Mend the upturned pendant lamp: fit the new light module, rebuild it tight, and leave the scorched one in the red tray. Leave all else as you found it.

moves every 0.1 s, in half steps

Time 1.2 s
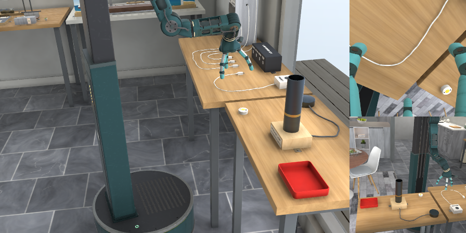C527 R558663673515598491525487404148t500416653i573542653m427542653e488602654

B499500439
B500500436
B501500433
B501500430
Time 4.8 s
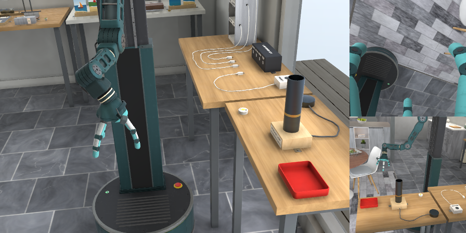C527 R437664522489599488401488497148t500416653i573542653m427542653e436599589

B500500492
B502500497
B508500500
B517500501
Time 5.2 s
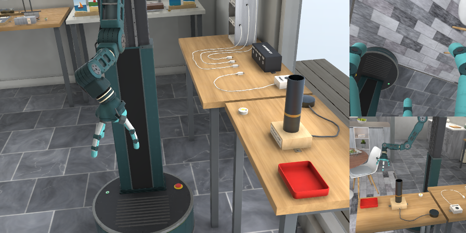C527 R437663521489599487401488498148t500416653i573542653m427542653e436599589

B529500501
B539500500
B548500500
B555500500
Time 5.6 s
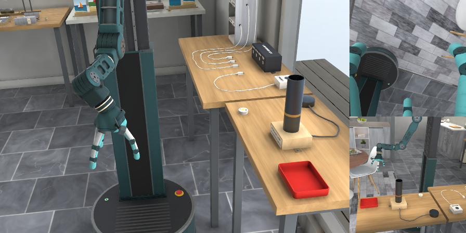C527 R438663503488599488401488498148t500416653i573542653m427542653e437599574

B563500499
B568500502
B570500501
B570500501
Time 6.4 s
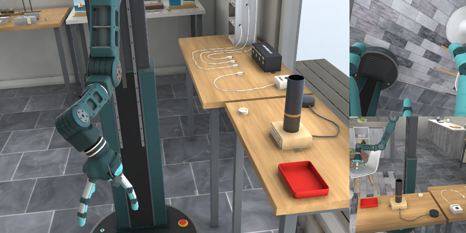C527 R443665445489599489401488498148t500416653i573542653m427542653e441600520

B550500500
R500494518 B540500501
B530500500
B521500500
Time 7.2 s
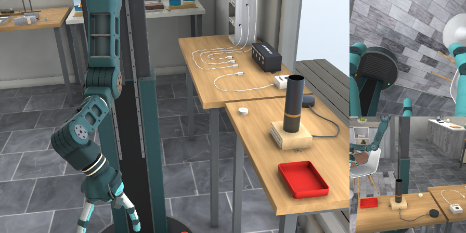C527 R446664429489599488401488496148t500416653i573542653m427542653e444601501

B503500526
R501504498 B504500534
B505500541
B505500548
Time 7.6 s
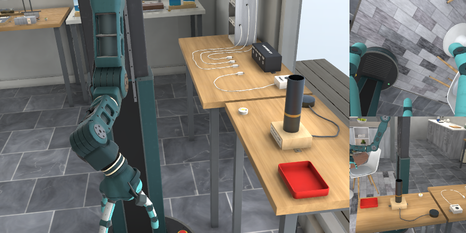C527 R457664428490599487401488488148t500416653i573542653m427542653e449601500

R503502499 B506500555
B506500561
B507500566
R502502501 B507500571
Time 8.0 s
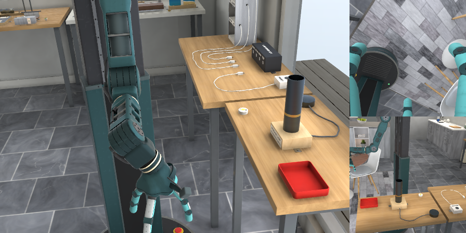C527 R482664430493599485406488468148t500416653i573542653m427542653e458601498

B508500576
B509500580
B509501583
B509501585
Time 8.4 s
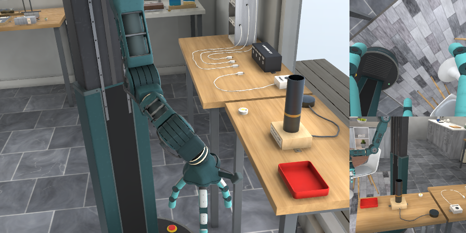C527 R511664438496599484416488447148t500416653i573542653m427542653e471601499

B509501586
B509501587
B509501587
B509501585
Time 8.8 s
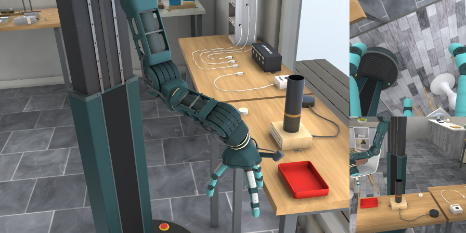C527 R538664454501599483432488428148t500416653i573542653m427542653e484601503

B509501583
B509501581
B508501577
B508501573
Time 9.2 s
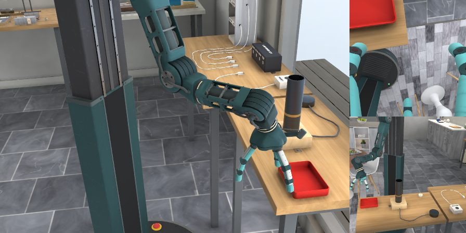C527 R559664475504599484450488414148t500416653i573542653m427542653e496601510

B507500568
B507500563
B506500557
B505500551
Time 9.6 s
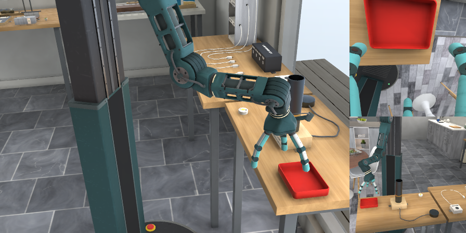C527 R570664491507599485465488407148t500416653i573542653m427542653e503601517

B504500543
R499502497 B504500535
B503500528
B502500520
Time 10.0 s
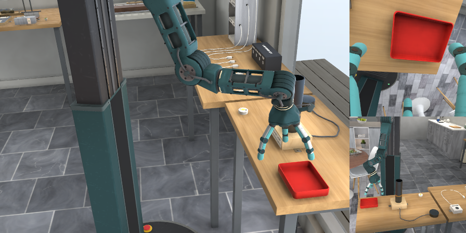C527 R577664504509599486476488404148t500416653i573542653m427542653e507601522

B501500512
R499502497
hold
hold
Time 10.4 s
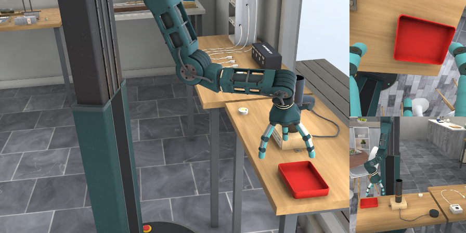C527 R577664505509599486477488403148t500416653i573542653m427542653e508601523

hold
hold
R502478505502510492500t500504500i497498500m503498500
R505452513506520483500t500509500i492495500m508495500
R505436518509526478500t500512500i490494500m510494500
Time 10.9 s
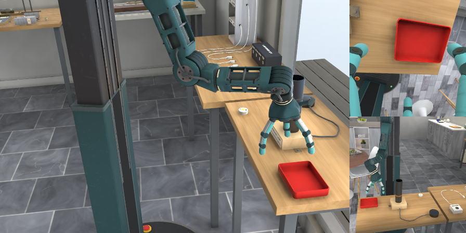C527 R578659506514598487470492405143t500420653i569540653m431540653e504602524

R504432520511526477500t500510500i491495500m509495500
R504430520513528478500t500507500i491495500m509495500
R505430518512528479500t500505500i491495500m509495500
R506428519513530482500t500505500i491495500m509495500
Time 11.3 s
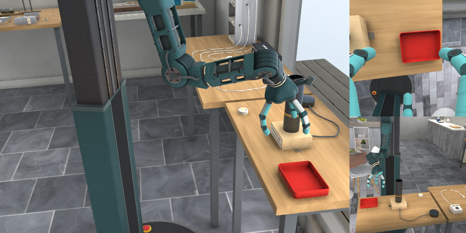C527 R579643511527596491451506413117t500432653i557533653m443533653e496605527

R508424524516530486500t500506500i491495500m509495500
R511420532515532492500t500507500i490494500m510495500
R516416541515534496500t500508500i491495500m509495500
R524422561517532497500t500508500i496498500m504498500
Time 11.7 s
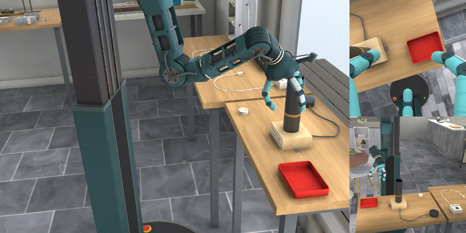C527 R582626517533594494433518428094t500440653i546527653m454527653e495605529

R529434577519528498500t500508500i497499500m503498500
R530456584517524506500t500499500m501499500
R532476585514522516500t500505500i487492498m513492498
R533496583510520525500t500501500i499500500m501500500
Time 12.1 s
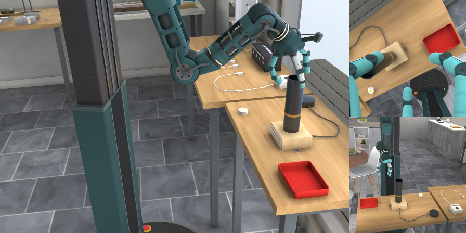C527 R587616532530595499422524442088t500445653i544525653m456525653e504603532

R534504581508520529500t500504500i502501500m498501500
R533508578505522531500t500503499
R529508577503520530500
R525508568500514522500
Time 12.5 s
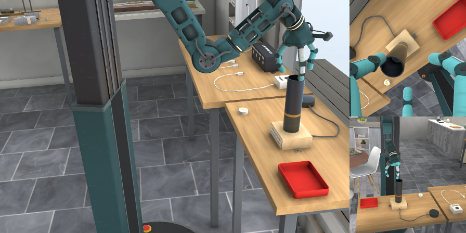C527 R594616548509600500410508456083t500449652i543525653m457525653e519597538

R518506554498506513500
R508504529499502506500
R503502508
hold
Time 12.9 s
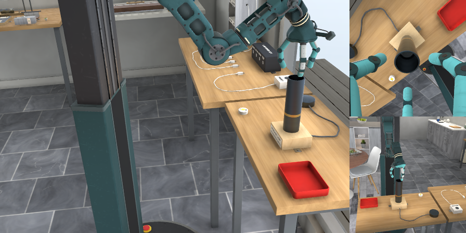C527 R597617558499600500408499461083t500450652i543525653m457525653e524593542

hold
hold
hold
R502506501
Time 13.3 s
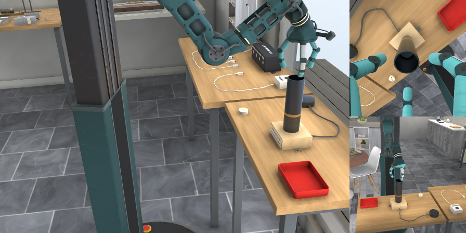C527 R597617557500600500408500461083t500450652i543525653m457525653e524593542

hold
hold
hold
R498522504t500505501i496497500m504497500
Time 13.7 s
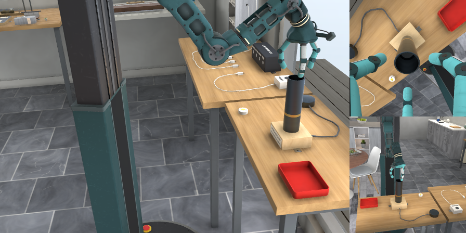C527 R597617558500600500408500460083t500450652i543525653m457525653e524593542

R496544507
R495562506500502500500t500505500
R498570504501504498500t500505500i496497500m504497500
R500570500500504500500t500505500i496497500m504497500
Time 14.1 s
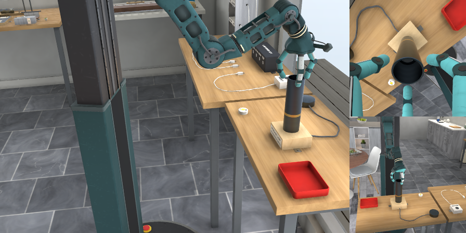C527 R596629559500600500408500462072t500456652i539522653m461522653e519596542

R500564500500504500500i496497500m504497500
R500554500t500508499i490494498m510494498
R500546500t500501500i498499500m502499500
R500526500
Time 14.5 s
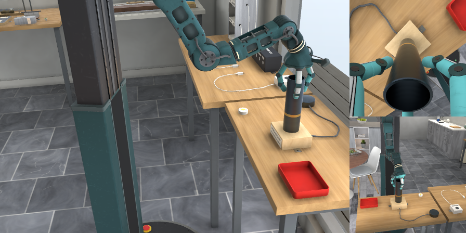C527 R596640559500600500407500463057t500463652i532518652m469518652e516598541

R500510500i503502501
hold
Rt500503500i497498500m503498500
Rt500505500i495497500m504497500
Rt500505500
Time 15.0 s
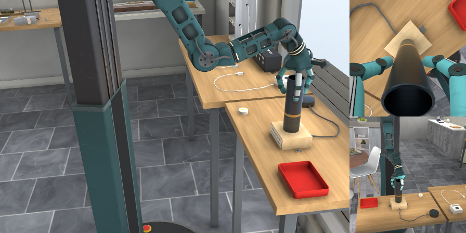C527 R596641559500600500407500463057t500463653i532519653m468518653e516598541

Rt500502500i499499500m504497500
Rt500507498i491495497m509495497
Rt500521493i474485489m525486489
Rt500532485i461478476m537479477
Rt500534483i459476473m540477474
Rt500533484i461477475m539478475
Rt500532485
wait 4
R497498501
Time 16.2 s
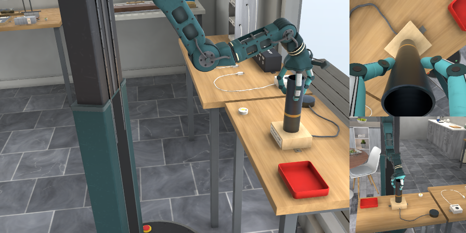C527 R596641558500600500407500464051t500467652i529517652m471517652e516598541

hold
hold
R497498501500454500500
R497498501500408500500
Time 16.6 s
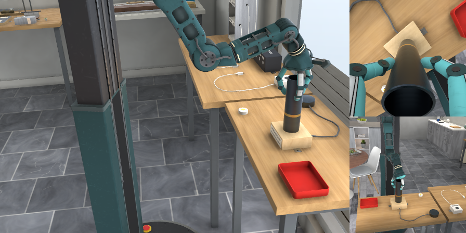C527 R596641559499600500416499445051t500467652i530517652m471517652e517598541

R497498501500386500500
R497498501500382500500
R498498499500382500500
R498498499502386501500
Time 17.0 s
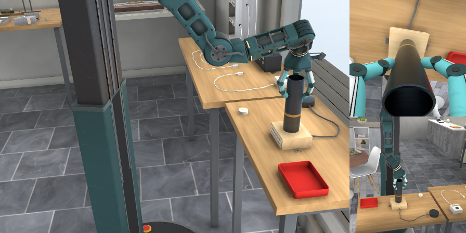C527 R596641559500600499484499401050t500467652i530517652m471517652e526592538

R498498499502386501500
R500498500502392501500
R499498502500430500500
R499498502500474500500
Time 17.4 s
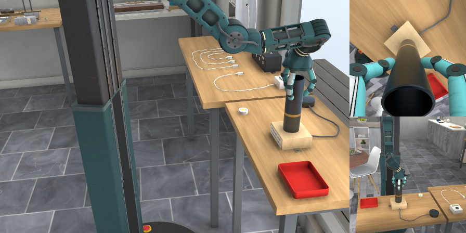C527 R596641559500600500544500410050t500467652i529517652m471517652e538583539

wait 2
Rt500524490i469483484m530483484
Rt500508498i489494497m511494497
Rt500499500i500500501m500500501
R499498502500502500500t500499500i501500500m499500500
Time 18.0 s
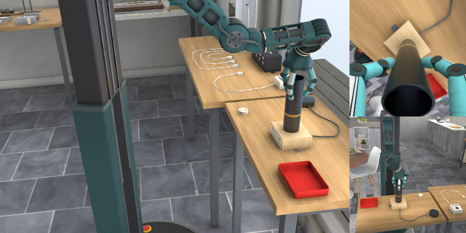C527 R596641558500600500545500410053t500465652i531518653m470517653e538583539

Rt500499499i501501499m499501499
R500502500500510500500t500498500i501501499m499501499
R500502500500548500500m499501499
R500504500500588500500i501501500
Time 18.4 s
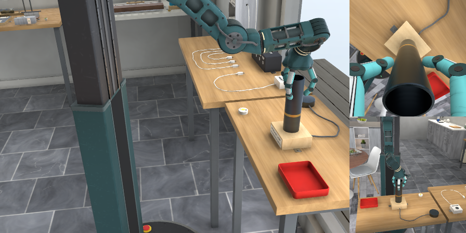C527 R596641559500600500531500405058t500463652i533519652m468519652e536585538

R498504499501608498500t500499500
R498502499499614497500
R498502499500614500500
R499502502500614500500t500499500m499501501
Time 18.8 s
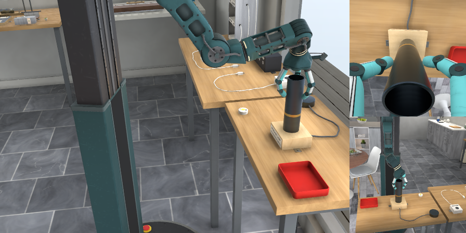C527 R596641558500600500454499411059t500462652i533519652m467519652e523594538

R499504502500614500500
R501502503501606498500t500502500i498499500m501499500
R501502503501566498500t500504500i496498500m504498500
R499502502500518500500
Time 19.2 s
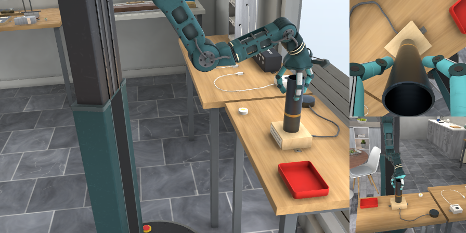C527 R596641559500600500408500461057t500464652i532519652m468519652e516598541

R498502499500458500500t500501500i498499500m502499500
R498504499500412500500t500504499i494496498m505497498
R500504500500390500500t500505499i493496498m506497498
R500502500499386502500t500507498i492495498m507496498
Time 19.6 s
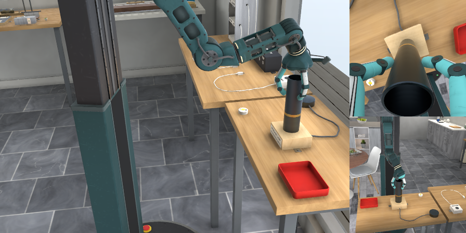C527 R596641558500600500437500422054t500464652i531518652m471517652e520596539

R500502500500384500500m506497499
R502502501500384500500
R502502501500386500500
R502502501501394503500t500504499i494496499m504497499
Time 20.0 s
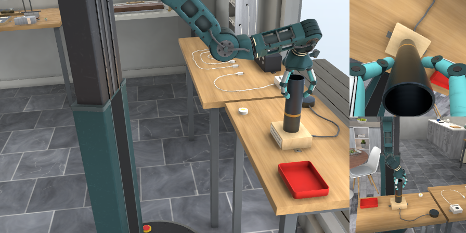C527 R596641558501600499516499401054t500465652i531518652m470517652e533588538

R499502502501432503500t500501500i498499500m502499500
R499502502500482500500t500499500i501500500m499500500
R499502502500542500500t500498500i501501500
R500502500500588500500t500498500i502501500m499501500
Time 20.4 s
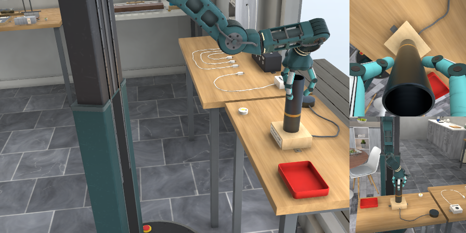C527 R596641559500600500533500405057t500464652i532519653m469518652e536585538

R500502500500610500500
R500502500501616498500
R499502502501614498500m499501500
R499502502500614500500t500499500m498501500
